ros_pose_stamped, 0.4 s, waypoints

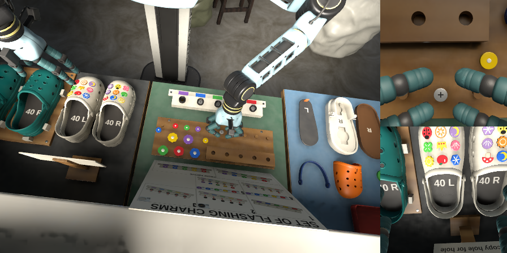R 466 -210 239, 0 0 -100, 0 100 0, 112, tips 19 -66 131, 19 66 131, -19 66 131, -19 -66 131. L 488 311 37, 33 1 -94, 3 -100 0, 17, tips 19 17 109, 19 -16 109, -19 -17 109, -19 16 109. Base. Camera 735 189 710, -36 1 -93, -15 99 6
right_pose: {position: {x: 0.4657, y: -0.2104, z: 0.2395}, orientation: {x: 0.000, y: -1.000, z: 0.000, w: 0.001}}
right_gripper: {position: 0.1117}
right_thumb: {thumb_x: 0.0186, thumb_y: -0.0659, thumb_z: 0.1312}
right_index: {index_x: 0.0186, index_y: 0.0657, index_z: 0.1312}
right_middle: {middle_x: -0.0186, middle_y: 0.0657, middle_z: 0.1312}
right_ring: {ring_x: -0.0186, ring_y: -0.0657, ring_z: 0.1312}
left_pose: {position: {x: 0.4881, y: 0.3109, z: 0.0367}, orientation: {x: -0.986, y: -0.016, z: -0.168, w: 0.001}}
left_gripper: {position: 0.0165}
left_thumb: {thumb_x: 0.0186, thumb_y: 0.0165, thumb_z: 0.1093}
left_index: {index_x: 0.0186, index_y: -0.0162, index_z: 0.1094}
left_middle: {middle_x: -0.0186, middle_y: -0.0167, middle_z: 0.1094}
left_ring: {ring_x: -0.0186, ring_y: 0.0165, ring_z: 0.1092}
base: {forward: 0.0000, left: 0.0000, turn_left: 0.000}

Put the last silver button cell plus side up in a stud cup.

right_pose: {position: {x: 0.4654, y: -0.2107, z: 0.2395}, orientation: {x: 0.000, y: -1.000, z: 0.000, w: 0.001}}
left_pose: {position: {x: 0.4928, y: 0.3146, z: 0.0148}, orientation: {x: -0.985, y: -0.023, z: -0.171, w: 0.007}}
left_gripper: {position: 0.0167}
left_thumb: {thumb_x: 0.0186, thumb_y: 0.0167, thumb_z: 0.1093}
left_index: {index_x: 0.0186, index_y: -0.0163, index_z: 0.1094}
left_middle: {middle_x: -0.0186, middle_y: -0.0167, middle_z: 0.1098}
left_ring: {ring_x: -0.0186, ring_y: 0.0170, ring_z: 0.1096}
base: {forward: 0.0000, left: -0.0001, turn_left: 0.000}
